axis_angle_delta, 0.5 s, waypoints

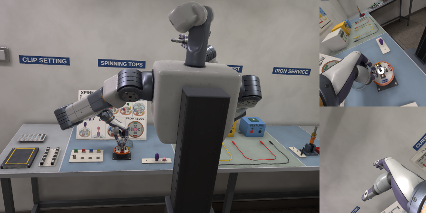R 570 -32 1430, 50 86 11, 86 -51 8, 96, tips 15 -12 123, 21 106 124, 4 106 125, -13 107 122, -28 104 102. L 444 244 869, -27 -8 -96, -10 99 -5, 4, tips 15 -32 125, 16 -58 126, 7 -44 72, -10 -40 64, -21 -39 58. Base. Camera -884 260 1594, 92 -14 -35, -13 -99 8

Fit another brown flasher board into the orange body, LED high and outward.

left position: 0.0 0.0 -0.6; gripper: 0.0; thumb: 0.0 -0.3 -0.1; index: 0.0 0.3 -0.1; middle: 0.0 0.0 0.0; ring: 0.0 0.0 0.0; little: -0.1 0.0 0.0
base: 0.0 0.0 0.0
